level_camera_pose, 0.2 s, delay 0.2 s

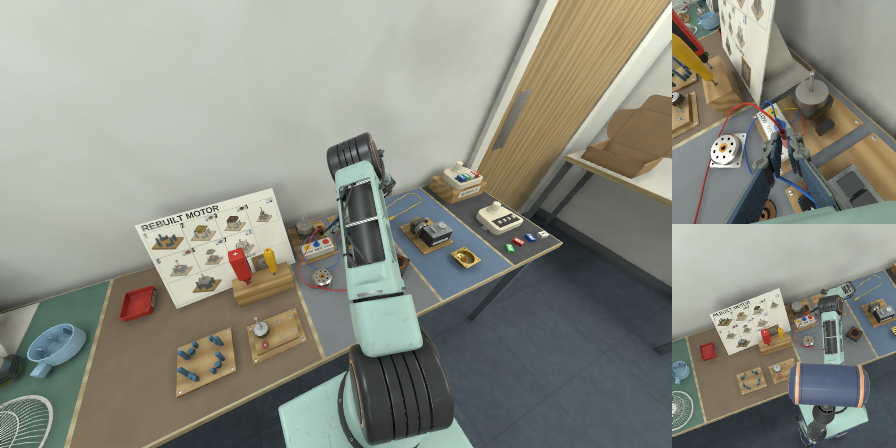R -26 660 636, -65 76 -9, -12 1 99, 10. Base. Camera 758, 0 70 72, 100 0 0
R494665409435576491488501599010 B500500500

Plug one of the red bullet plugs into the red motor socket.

R493666409435576491488501599000
